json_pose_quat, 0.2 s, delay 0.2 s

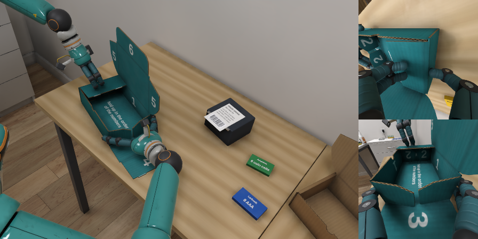R 509 -42 39, 9 95 -31, 100 -10 1, 126, tips 0 -86 139, 12 80 143, -12 79 144. L 509 163 72, 21 -45 -87, 19 89 -42, 39, tips 0 29 129, 12 -27 130, -12 -28 131. Base. Camera 168 -622 768, 48 51 -71, 78 -62 8
{"right": {"position": [0.509, -0.042, 0.039], "rotation": [0.392, -0.598, -0.546, -0.436], "gripper": 0.126, "thumb": [0.000, -0.086, 0.139], "index": [0.012, 0.080, 0.143], "middle": [-0.012, 0.079, 0.144]}, "left": {"position": [0.509, 0.163, 0.072], "rotation": [0.126, 0.072, 0.964, -0.225], "gripper": 0.039, "thumb": [0.000, 0.029, 0.129], "index": [0.012, -0.027, 0.130], "middle": [-0.012, -0.028, 0.131]}, "base": [0.000, 0.000, 0.000]}

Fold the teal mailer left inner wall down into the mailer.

{"right": {"position": [0.509, -0.036, 0.039], "rotation": [0.392, -0.598, -0.546, -0.437], "thumb": [0.000, -0.074, 0.145], "index": [0.012, 0.064, 0.149], "middle": [-0.012, 0.070, 0.148]}, "left": {"position": [0.510, 0.164, 0.049], "rotation": [0.200, 0.064, 0.971, -0.115], "gripper": 0.042, "thumb": [0.000, 0.029, 0.130], "index": [0.012, -0.032, 0.132]}}
